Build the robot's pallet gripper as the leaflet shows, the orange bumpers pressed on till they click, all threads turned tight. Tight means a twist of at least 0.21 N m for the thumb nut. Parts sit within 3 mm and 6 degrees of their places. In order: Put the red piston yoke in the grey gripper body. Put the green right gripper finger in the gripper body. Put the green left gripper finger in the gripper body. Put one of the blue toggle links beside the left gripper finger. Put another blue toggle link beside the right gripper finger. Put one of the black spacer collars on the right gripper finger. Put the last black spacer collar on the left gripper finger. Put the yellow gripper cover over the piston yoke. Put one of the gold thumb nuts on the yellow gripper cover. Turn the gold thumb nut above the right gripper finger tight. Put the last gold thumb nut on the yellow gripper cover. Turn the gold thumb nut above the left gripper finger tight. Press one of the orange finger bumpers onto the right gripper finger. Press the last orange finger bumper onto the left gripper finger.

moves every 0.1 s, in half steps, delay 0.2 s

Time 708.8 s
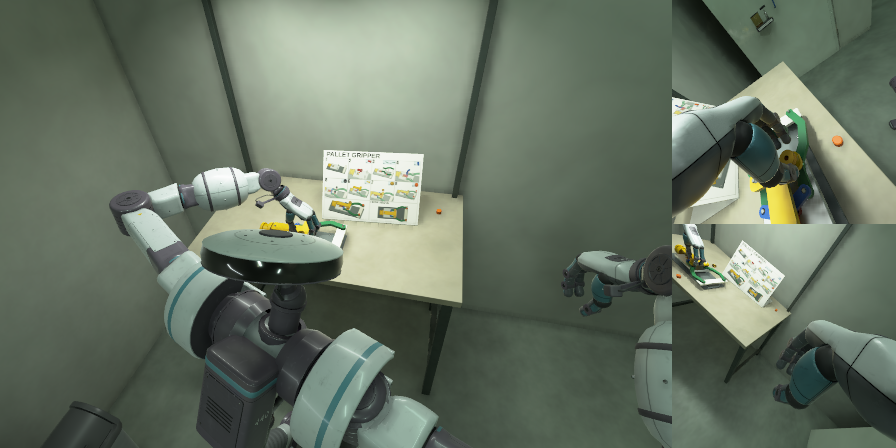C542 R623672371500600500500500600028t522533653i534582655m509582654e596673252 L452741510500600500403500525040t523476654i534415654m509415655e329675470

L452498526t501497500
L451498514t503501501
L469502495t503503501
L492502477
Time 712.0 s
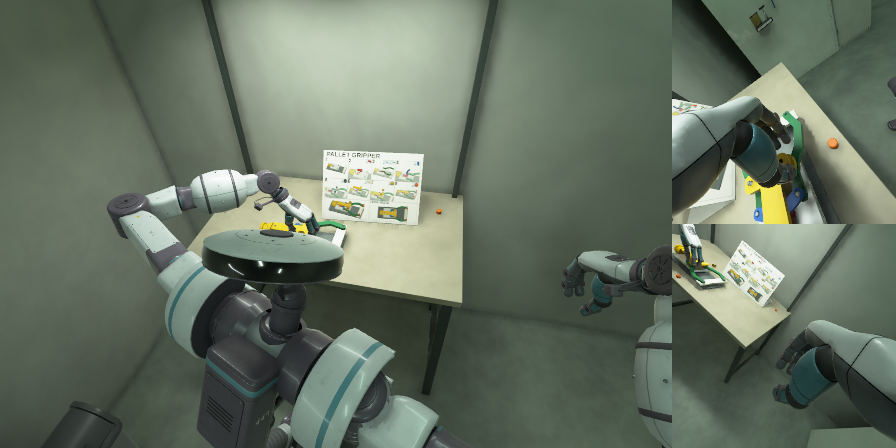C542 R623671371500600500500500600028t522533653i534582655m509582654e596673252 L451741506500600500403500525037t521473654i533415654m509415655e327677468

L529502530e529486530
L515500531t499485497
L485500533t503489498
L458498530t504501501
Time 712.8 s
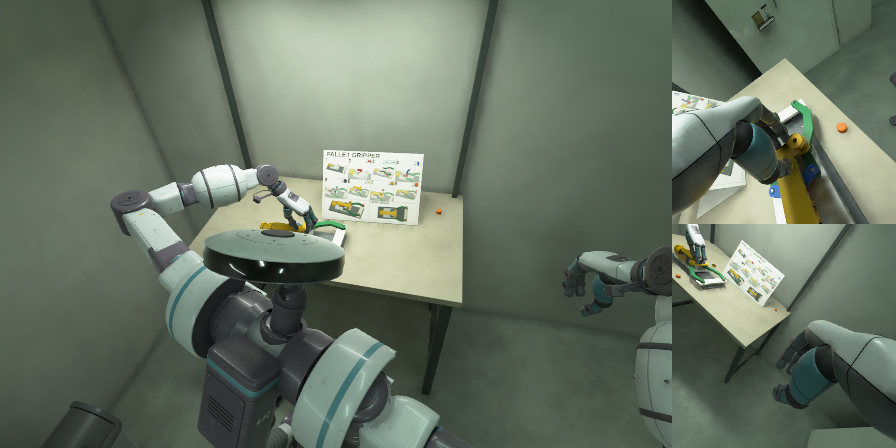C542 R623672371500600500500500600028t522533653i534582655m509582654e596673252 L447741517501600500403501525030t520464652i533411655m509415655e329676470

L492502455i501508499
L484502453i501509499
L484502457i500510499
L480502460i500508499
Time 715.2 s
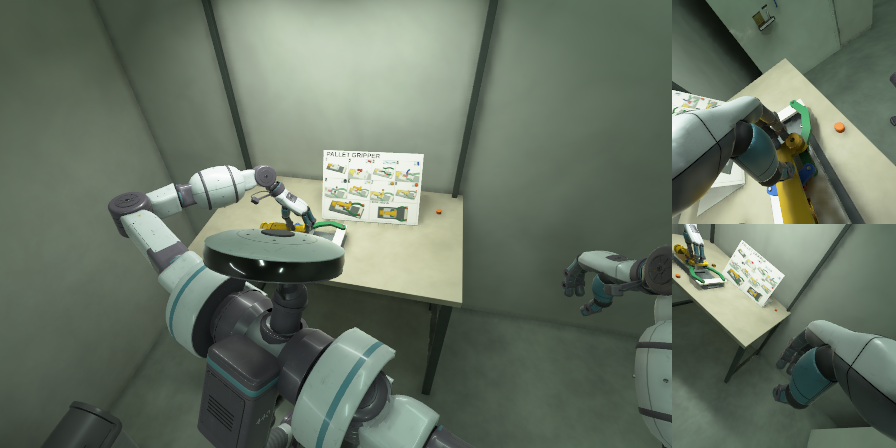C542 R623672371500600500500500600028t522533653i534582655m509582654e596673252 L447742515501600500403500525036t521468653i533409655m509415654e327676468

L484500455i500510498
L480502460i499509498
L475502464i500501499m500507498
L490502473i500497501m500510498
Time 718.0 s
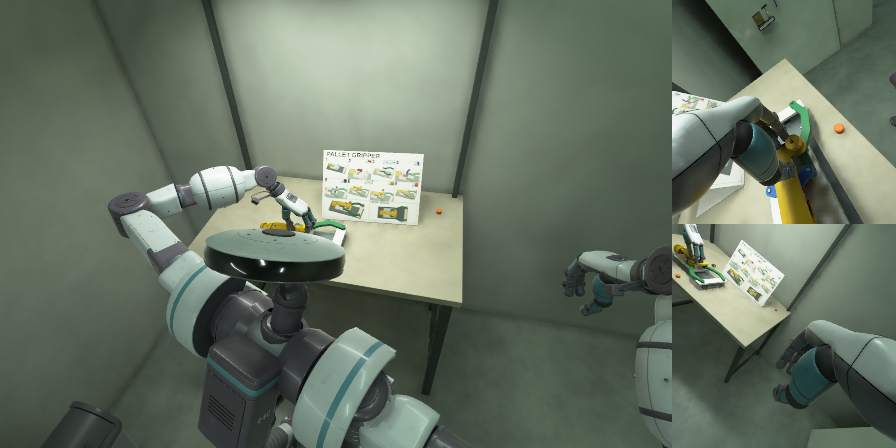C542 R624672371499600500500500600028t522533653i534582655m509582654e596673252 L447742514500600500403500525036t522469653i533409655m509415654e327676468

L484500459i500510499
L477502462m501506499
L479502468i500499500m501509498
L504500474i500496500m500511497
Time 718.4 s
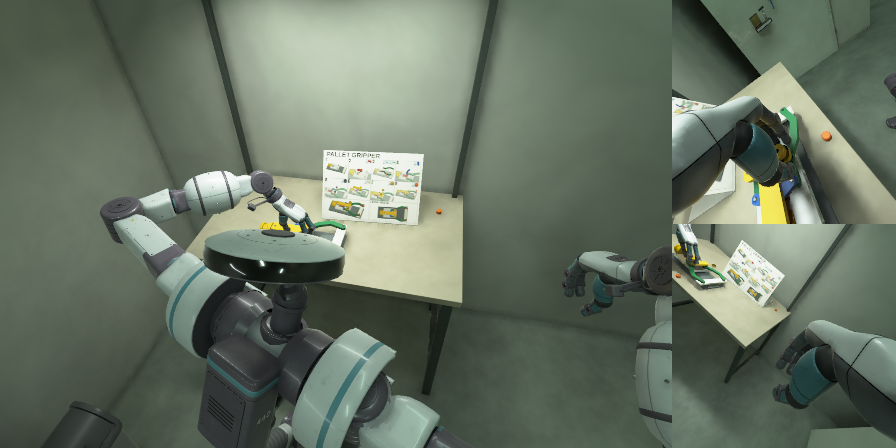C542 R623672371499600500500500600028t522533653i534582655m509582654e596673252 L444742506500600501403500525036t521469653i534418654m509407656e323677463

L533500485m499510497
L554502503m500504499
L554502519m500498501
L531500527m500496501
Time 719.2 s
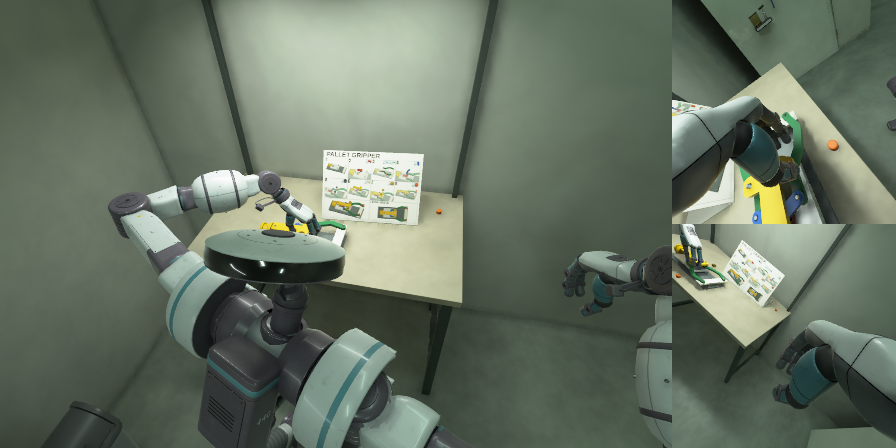C542 R623672371500600500500500600028t522533653i534582655m509582654e596673253 L451742506500600500403500525037t527473654i534415654m509415654e327677468

L521502532t492491499
L501498534t495489499
L471498533t499491499
L450498525t502500500
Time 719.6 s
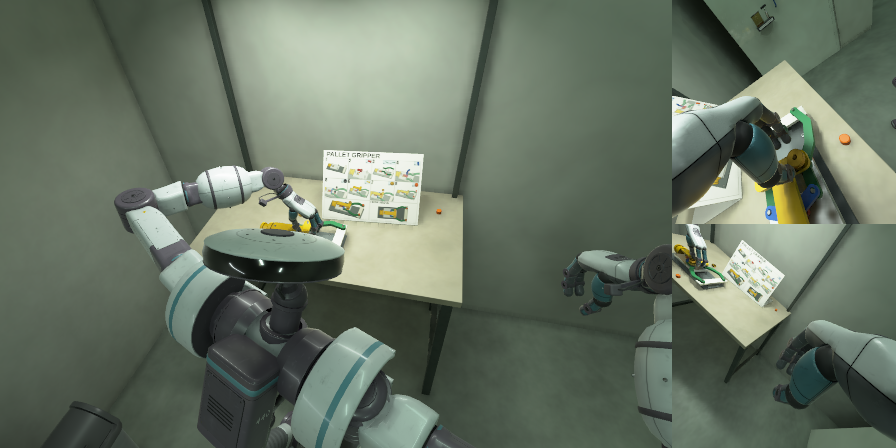C542 R623672371500600500500500600028t522533653i534582655m509582654e596673252 L454742513500600500403500526034t518470653i534415654m509415654e331675472

L453500510t503503500
L475500490t503504500
L494502472t502502500
L496502458i500508499
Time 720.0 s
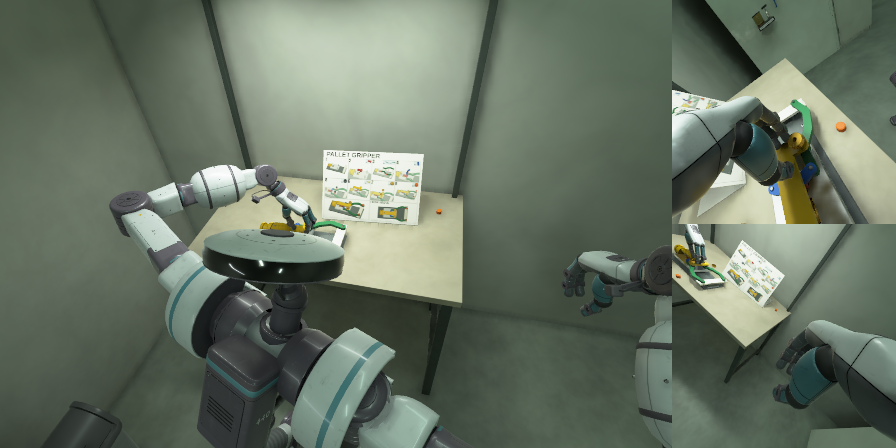C542 R623672371500600500500500600028t522533653i534582655m509582654e596673252 L446741517501600500403501525035t520468653i534409655m509415654e328676469

L488500455i500509499
L484500455i500510499
L484502459i499510499
L477504462i499507499
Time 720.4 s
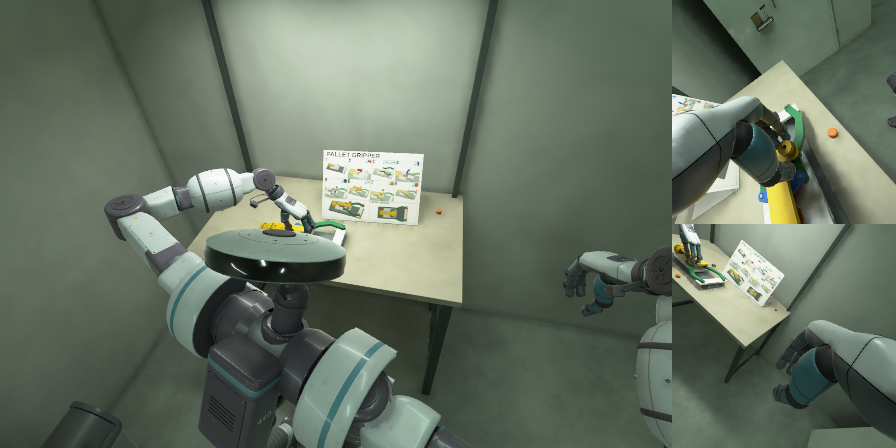C542 R624672371499600500500500600028t522533653i534582655m509582654e596673252 L446741510500600501403500525037t521469653i534411655m509412655e325677466

L479502468i500499500m500509498
L502500474i500496500m500511497
L531500485m499510497
L554502501
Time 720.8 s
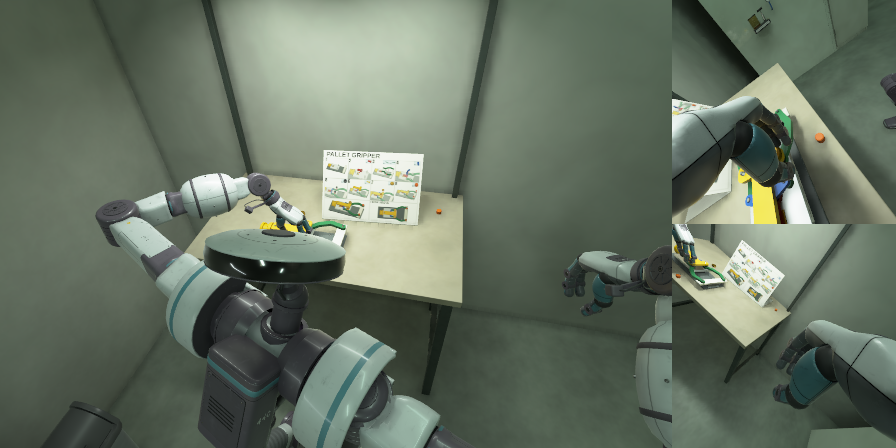C542 R623672371499600500500500600028t522533653i534582655m509582654e596673252 L442742503500600500403500525033t521469653i533418654m509412655e321678461

L554502517m500499501
L531500527m500497501
L507500530m500497501
L499500532
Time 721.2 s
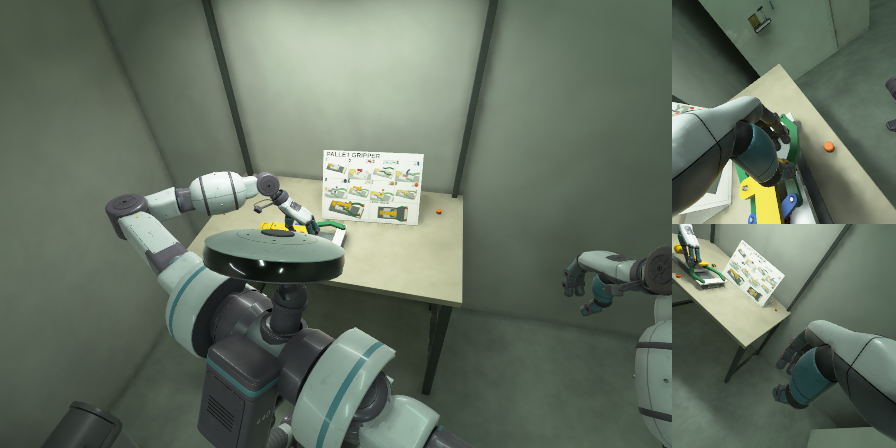C542 R623672371500600500500500600028t522533653i534582655m509582654e596673252 L452742504500600500403500526034t523471653i533415654m509417654e326677466

L505500536t492498500
L519502536t489497499e522490524
L521502536t487495499e524490522
L501500538t490490498e511492511
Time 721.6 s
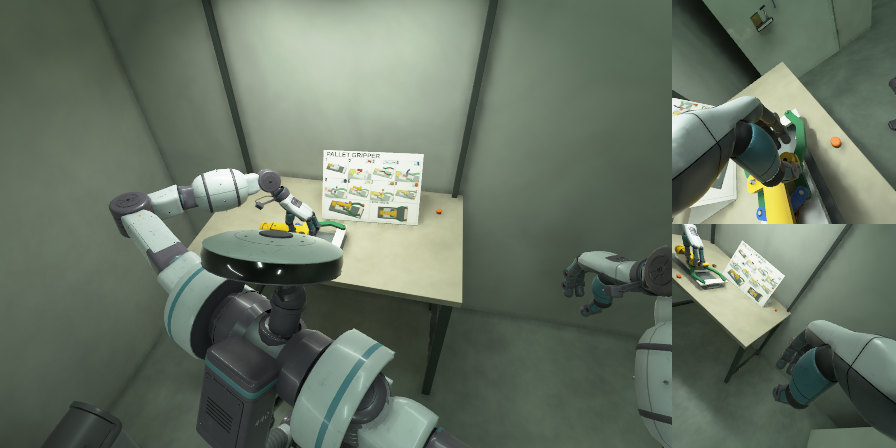C542 R622671370500600500500500600028t522533653i534582655m509582654e596673252 L451742509500600500403500525039t528475654i533415654m509415654e328677469

L477500534t496491498
L474498520t502498500
Lt505501501
Lt505502501
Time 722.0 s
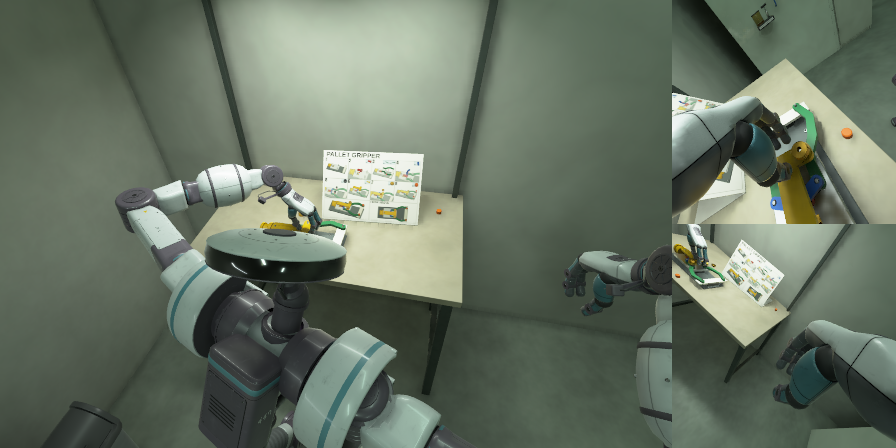C542 R624672371499600500500500600028t522533653i534582655m509582654e596673252 L451742516500600500403500526031t516467652i533415654m509415654e331675472

hold
Lt501501500
hold
L497498492500492498500
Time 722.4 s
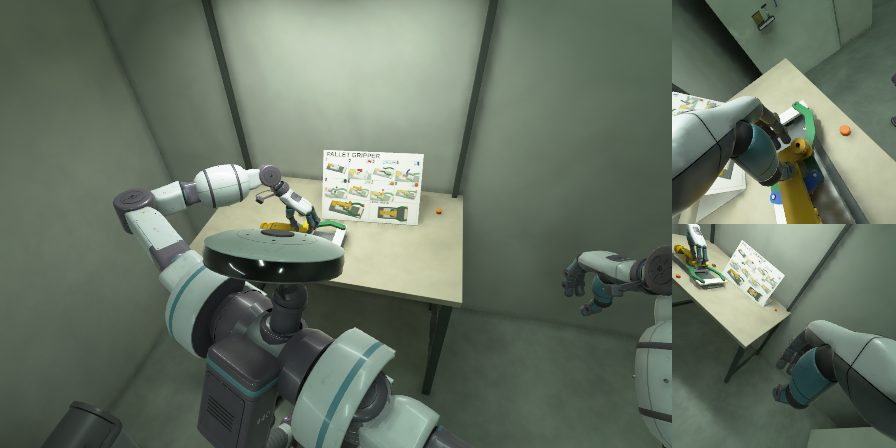C542 R623672371500600500500500600028t522533653i534582655m509582654e596673252 L450742517500600500403500526032t521469653i533415654m509415654e330675471

L492498473499464492500
L484498453499436488500
L484498455501424488500
L492496475501428492500
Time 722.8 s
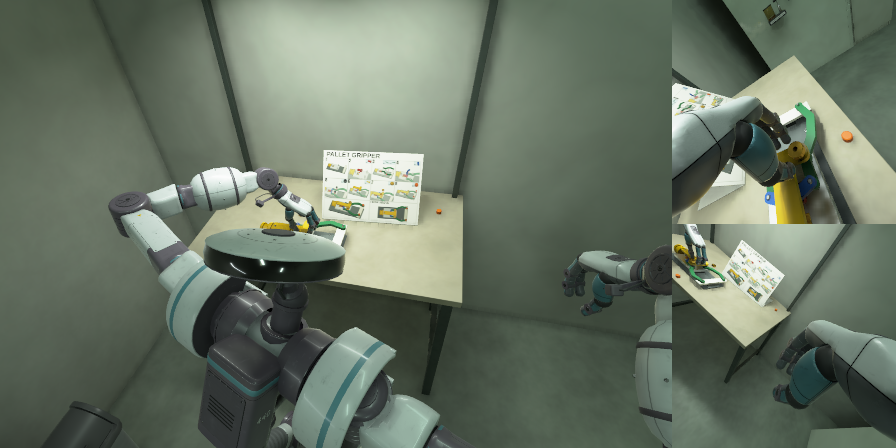C542 R623672371499600500500500600028t522533653i534582655m509582654e596673252 L450742513503600500401503510033t521469653i533415654m509415654e327676468

L501498494502434496500
L504500502502452498500
L502500502502476500500
hold
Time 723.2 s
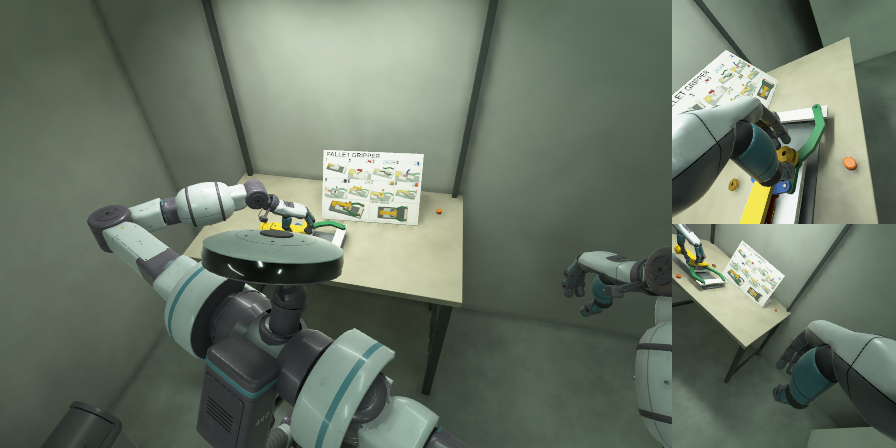C542 R623672370500600500500500600028t522533653i534582655m509582654e596673252 L448741509506600502407507463033t521469653i533415654m509415654e317679456

hold
hold
L500502500
L502504500
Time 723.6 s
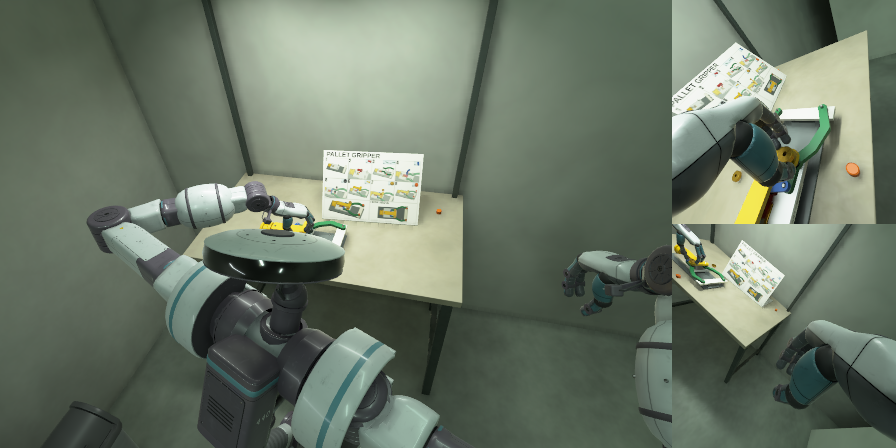C542 R623672371500600500500500600028t522533653i534582655m509582654e596673252 L448741509506600503410507458033t521469653i533415654m509415654e316679455

hold
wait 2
Lt500496500i500502500m500503500
Lt500495500i500503500m500505500
Lt500495500
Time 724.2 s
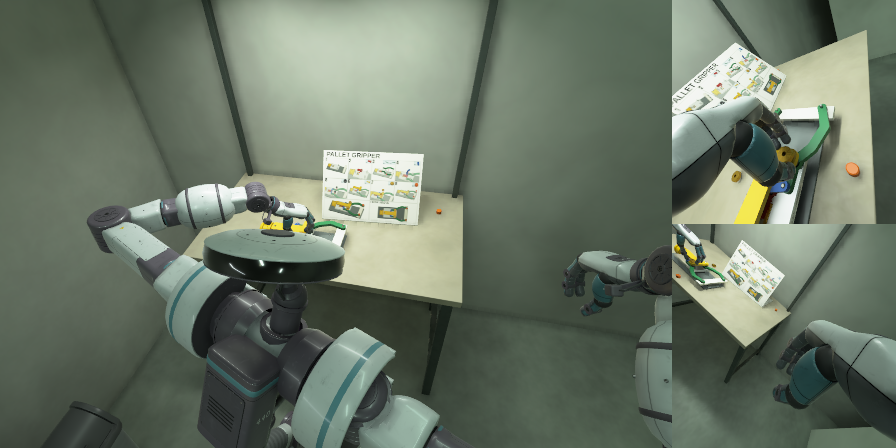C542 R623672371500600500500500600028t522533653i534582655m509582654e596673252 L448742509506600503410507458033t521469653i533415654m509415654e316679455

Lt500496500i500503500m500505500
Lt500501500i500503500m500505500
Li500503501m500505500
Li500503501m500499500
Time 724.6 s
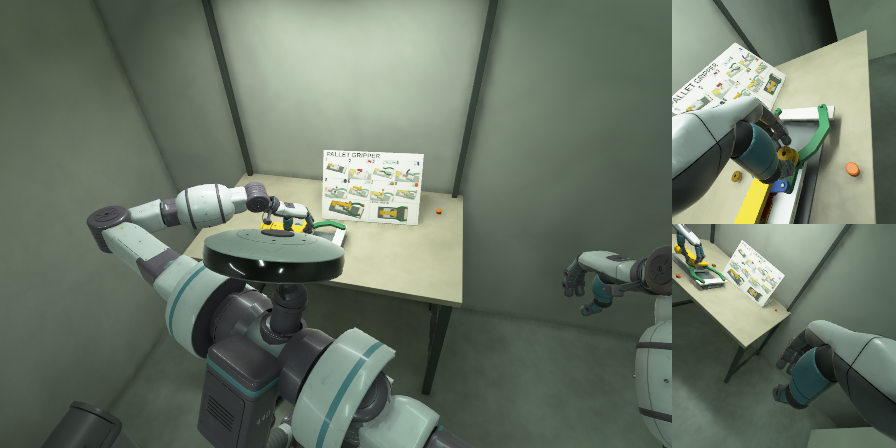C542 R623672371500600500500500600028t522533653i534582655m509582654e596673252 L448742509506600503410507458024t521465653i533419654m509421655e316679455

Li500504500
Li500506500
Lt500499500i500501500m500501500
Lt501488498i499506498m500506498
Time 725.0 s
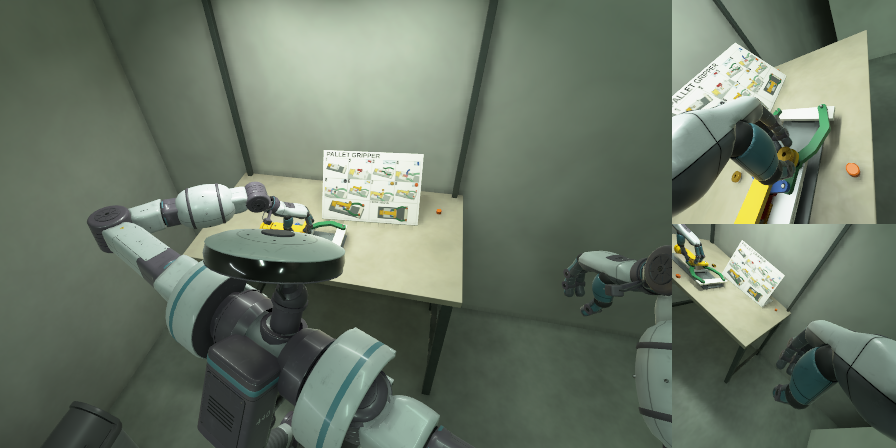C542 R623672371500600500500500600028t522533653i534582655m509582654e596673252 L449742509506600503410507458024t521467653i533423655m509421655e316679455

Lt502481495i499509496m500509496
Lt502481494i499510496m500509496
Lt502478493i498511496m499510496
Lt502476492i498513496m499511495
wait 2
L500498500500516500500
L500498500500534500500
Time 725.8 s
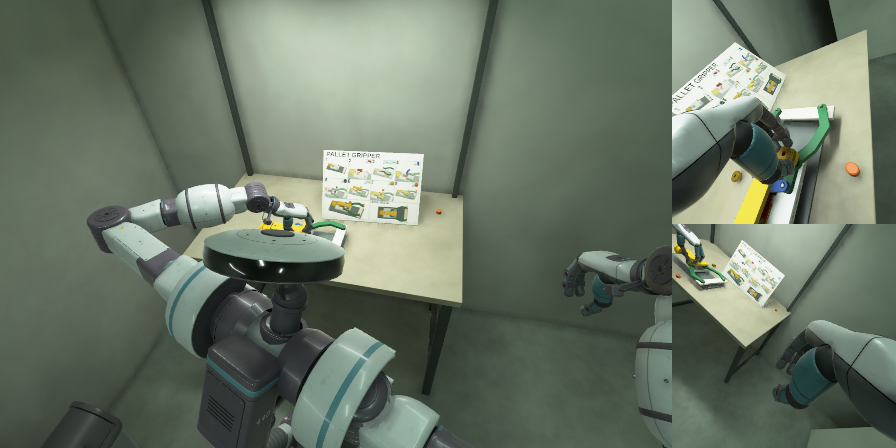C542 R623672371500600500500500600028t522533653i534582655m509582654e596673252 L448742509506600503410507458019t521463653i534425655m509423654e316679455

L500500502500542500500
L500500502498542500500
L500498500498544500500t500473491i497515495m500512496
L500498500498544500500t500470489i496517494m500513495
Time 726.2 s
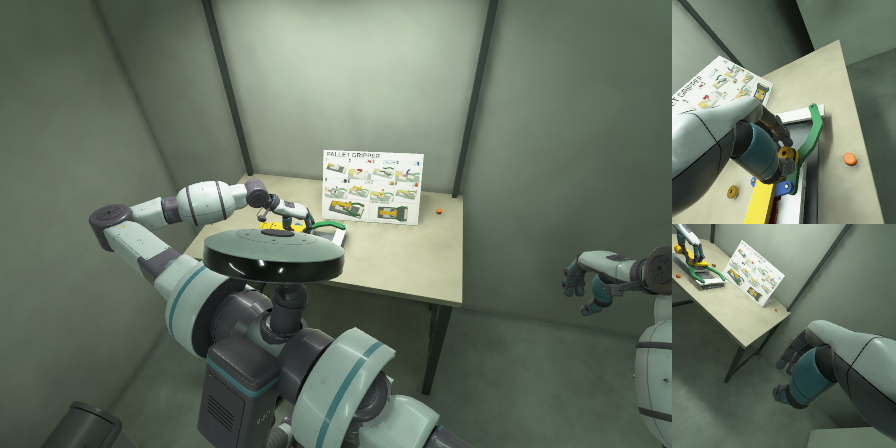C542 R623672371500600500500500600028t522533653i534582655m509582654e596673252 L448742509506600502403507478018t524463653i535424655m508424653e317679456

L502500500500544500500t499466487i496518493m500515494
L502500500500544500500
L502500498500544500500
L500500498498544500500t497466487
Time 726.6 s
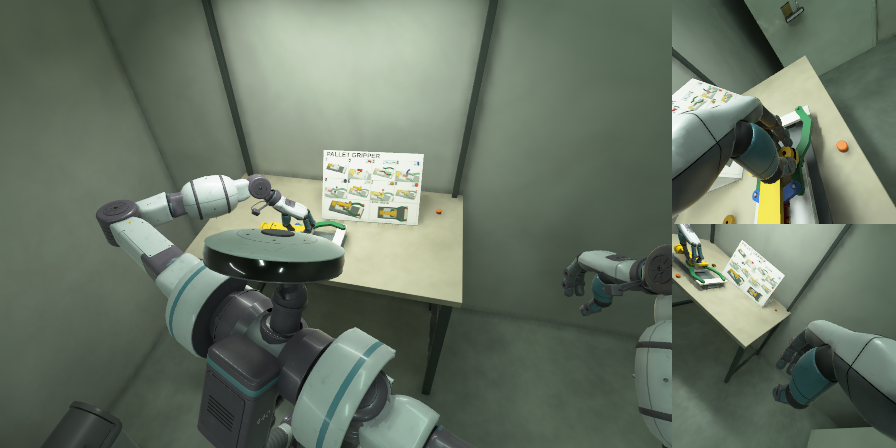C542 R623672371500600500500500600028t522533653i534582655m509582654e596673252 L448742509507600500401507508017t526463653i534424655m508425654e321678461

L500500498498544502500
Re500502500 L500500498498544502500e535488535
L502500498500544502500t494467487
L500500496500542500500
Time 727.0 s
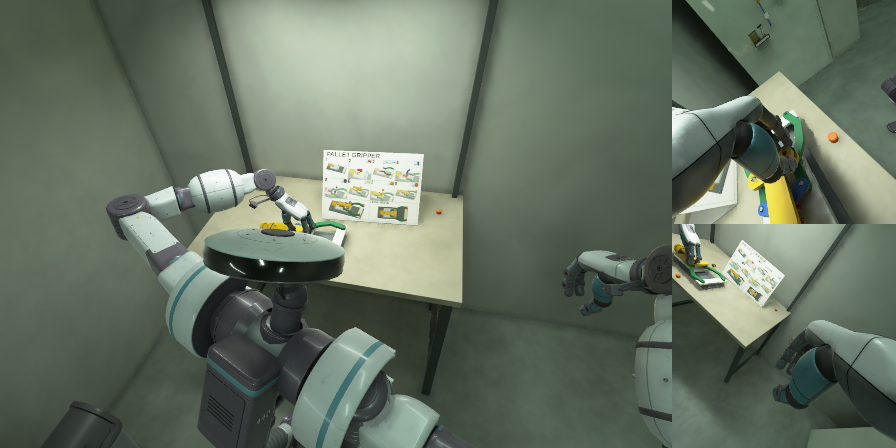C542 R623672371500600500500500600028t522533653i534582655m509582654e596673252 L448742509507600498407507536017t528462653i534424655m508425654e326678467

L500500496500530500500t491467486m500512494
hold
Lt490467486
hold
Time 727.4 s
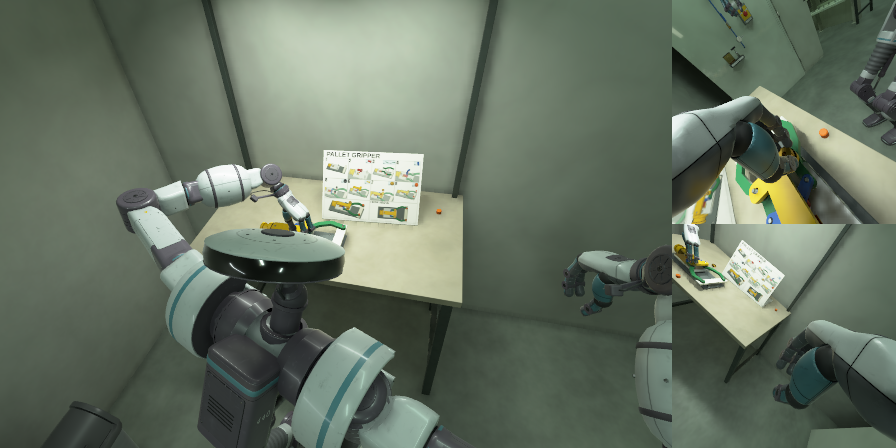C542 R623672371500600500500500600028t522533653i534582655m509582654e596673252 L448742509506600496418507557016t529462653i533425654m508425654e332676472

Lt489468486m500514493
Lt494483495i499509497m500507497
Lt501500500i500500501m500501500
Li500499500m500499500
Lt499500500
Lt498500500i500499500m500499500
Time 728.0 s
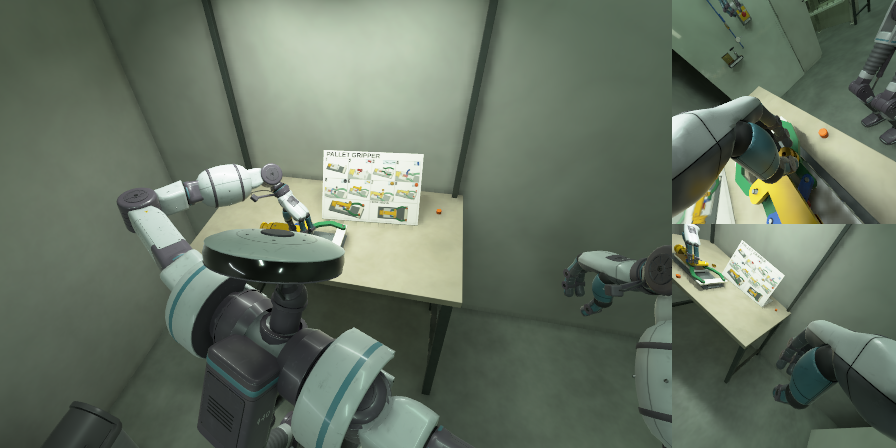C542 R623672371500600500500500600028t522533653i534582655m509582654e596673252 L449742509506600496418507557019t530464653i534424655m508424654e332676473

Li500499500m500499500
Lt498504500i500495500m500494500
Lt494508500i500491500m500490500
Lt492508500
Lt494503500m501496500
Lt497499500m501500500
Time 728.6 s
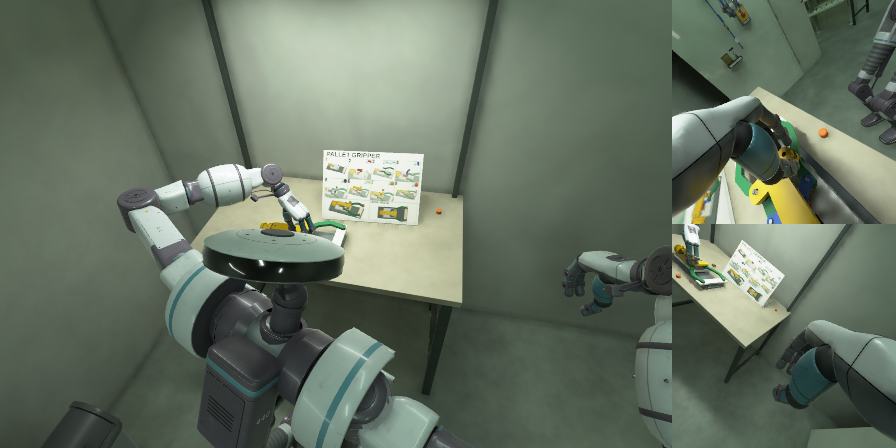C542 R623672371500600500500500600028t522533653i534582655m509582654e596673252 L449742509506600496418507557030t528468653i534418655m508417654e332676473

hold
hold
hold
L500500500500466502500
L500500500500434502500
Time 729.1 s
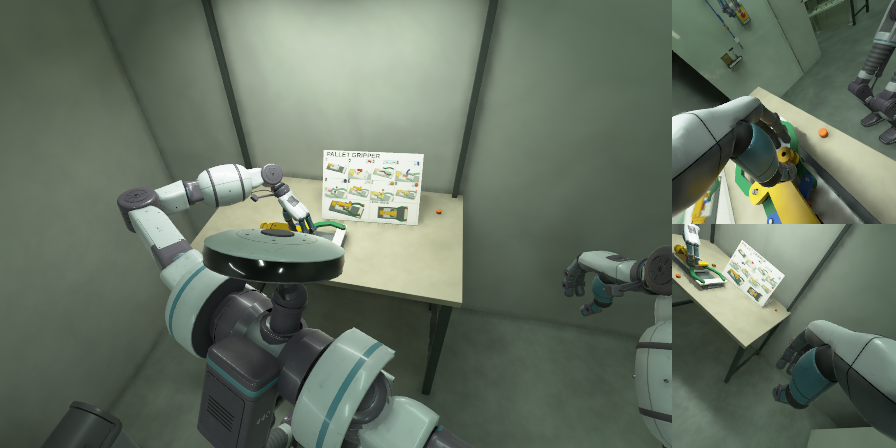C542 R623672371500600500500500600028t522533653i534582655m509582654e596673252 L449742509506600496418507557036t522471653i534414655m509414654e332676473

L498498498500416500500
L498496496502420496500
L500496498502446496500
hold
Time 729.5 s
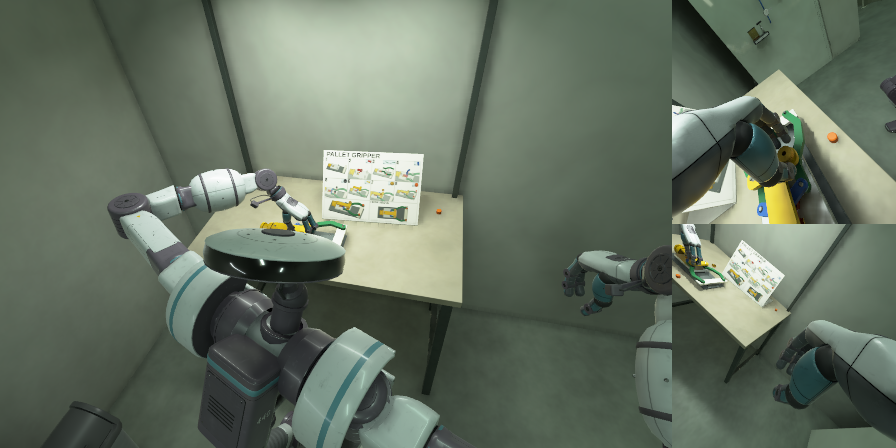C542 R623672371499600500500500600028t522533653i534582655m509582654e596673252 L449742509505600498403505525036t522470653i534414655m509414654e325677466

hold
hold
hold
Lt500496500i500505500m500503500
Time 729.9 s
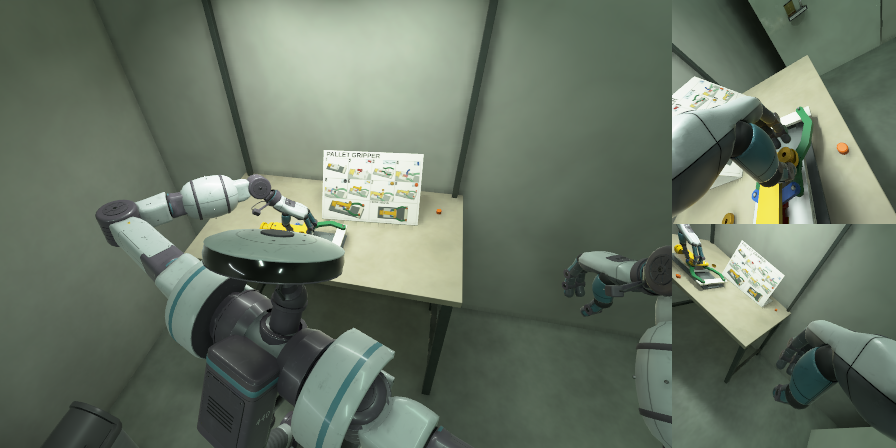C542 R623672371500600500500500600028t522533653i534582655m509582654e596673252 L449742509507600500400507502036t522470653i534414655m509414654e321678461

Lt500495500i500506500m500504500
Lt500495500i500507500m500504500
Lt499496500i500507499m500504500
Lt499501500i500507500m500504501
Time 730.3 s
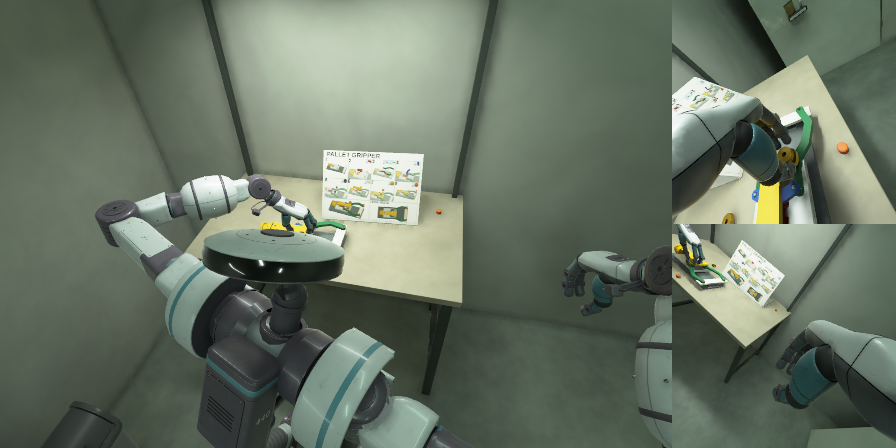C542 R623672371500600500500500600028t522533653i534582655m509582654e596673252 L448742509507600500400507502030t522467653i534418655m509416654e321678461

Li500506500m500504500
Li499500500m500505500
Li500499499m500506500
Lt500498500i500503499m500501500
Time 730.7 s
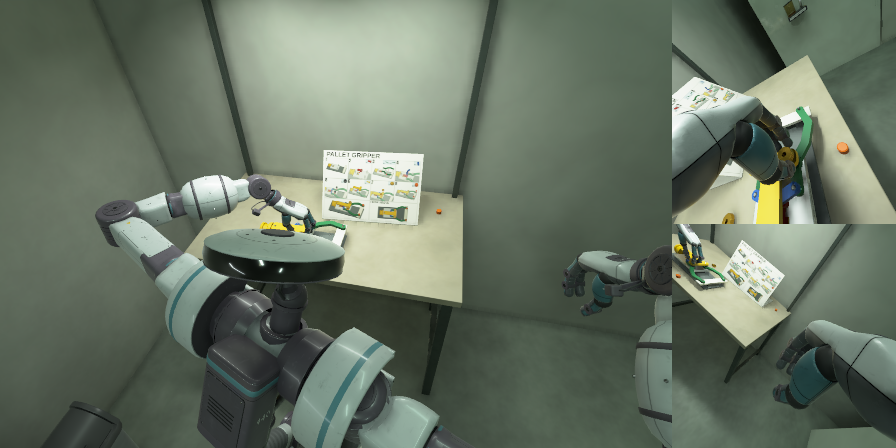C542 R623672371500600500500500600028t522533653i534582655m509582654e596673252 L449742509507600500400507502024t521467653i534424655m509421655e321678461

Lt501485497i499510498m499505498
Lt502473492i498515496m499511494
Lt503472491i497515495m499512494
Li497516495m499513495
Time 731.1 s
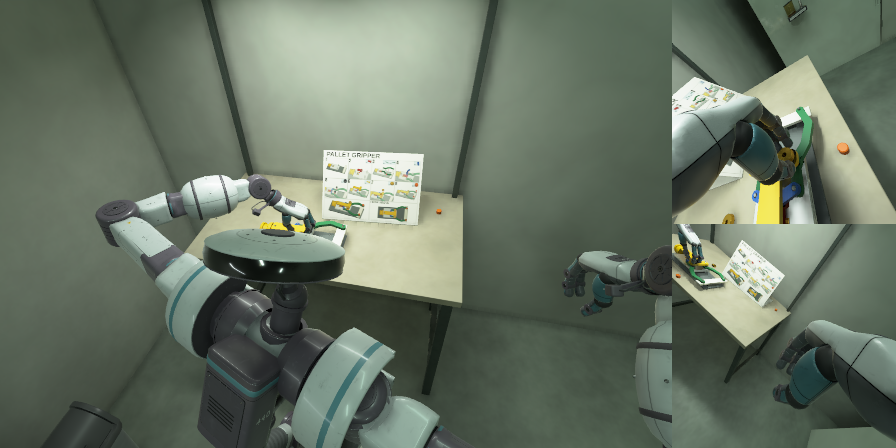C542 R623672371500600500500500600028t522533653i534582655m509582654e596673252 L449742509507600500400507502021t521466653i534425655m509423655e321678461

Lt503473491m499513494
Lt503472491i497516494
Li497516494
Lt503471490i497517494
L498500500500502500500t503469490m500514494
L498502500500516500500t503469489i496517493
L500502500500532500500t503468489i496518493
L500502500500542500500t504465487i496520492m498516492
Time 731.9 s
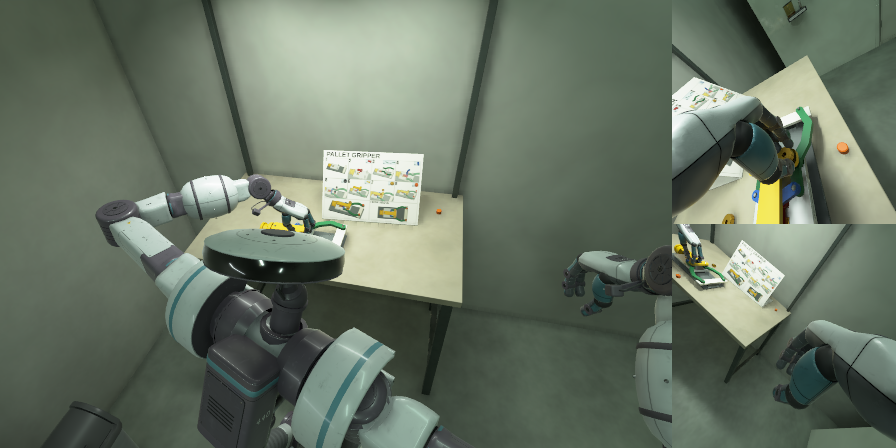C542 R623672371500600500500500600028t522533653i534582655m509582654e596673252 L449742509507600500400507503018t521464653i535426655m509424654e321678461

L500502500500544502500t502463486i496522491m498516492
L500502500500544502500
L500500500500542500500t499465486e533490535
L500500500498542500500
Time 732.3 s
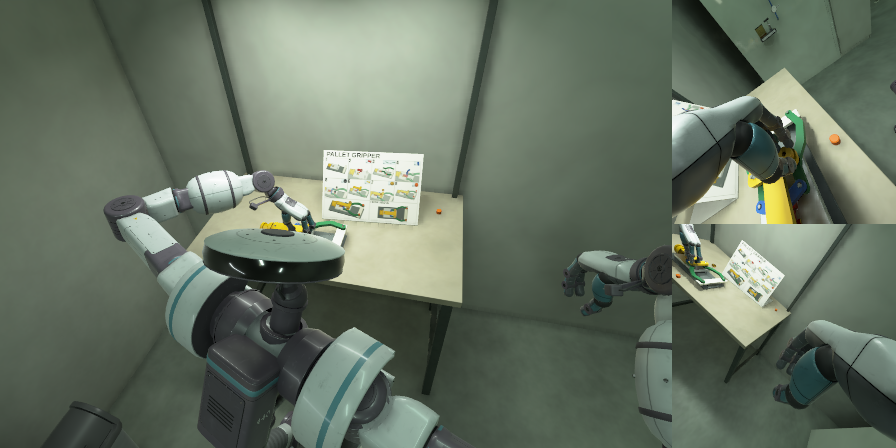C542 R623672371500600500500500600028t522533653i534582655m509582654e596673252 L448742509507600498405507530016t526463653i535427655m507425654e325677465

L500500500500542500500
L500500498500528502500t494466487m501514494
Lt491467487i495523491m501513494
L500500496500504500500
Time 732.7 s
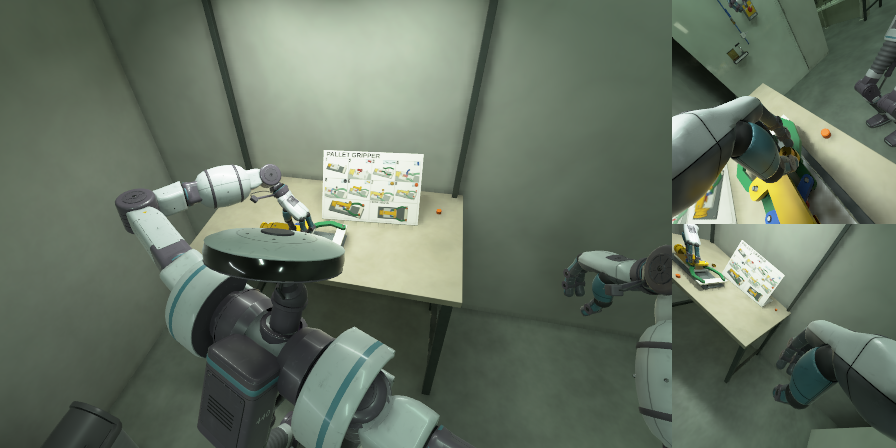C542 R623672371500600500500500600028t522533653i534582655m509582654e596673252 L449742510506600497417507555015t531462653i535425655m507428653e331676472

Lt489466486m501512494
hold
Lt488466486
Lt494483495i497512496m501506497
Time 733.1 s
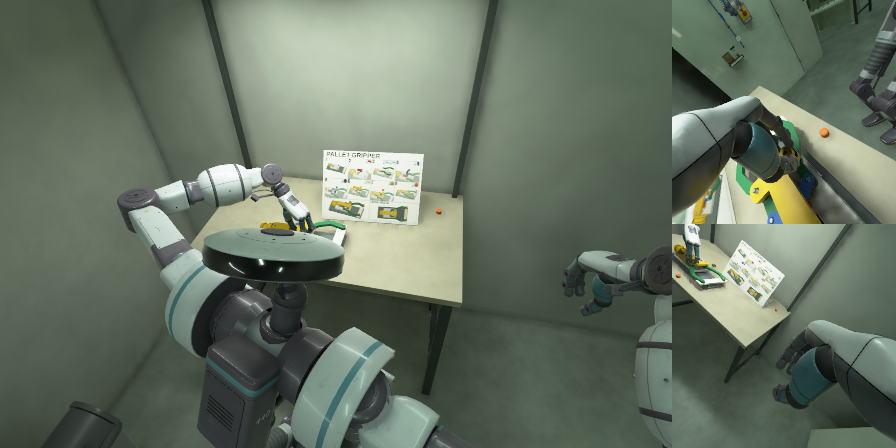C542 R623672371500600500500500600028t522533653i534582655m509582654e596673252 L449742510506600496418507556015t531462653i536426655m507428653e332676473

L498500496t500499500i499500500m499500500
Lt500501500i500499500
Lm500499500
Lt499500500i500500499
Lt499500500i500499500m501499500
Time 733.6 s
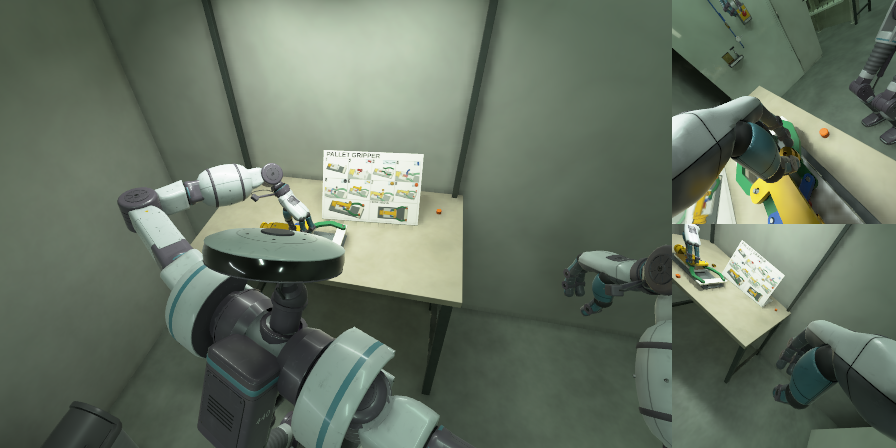C542 R623672371500600500500500600028t522533653i534582655m509582654e596673252 L449742509506600496418507557018t532464653i536424656m506427654e332676473

Lt499504500i500495500m500496500
Lt494508500i499490500m501490500
Lt492509500i499491500m502488500
Lt493504500i498494499m502492500
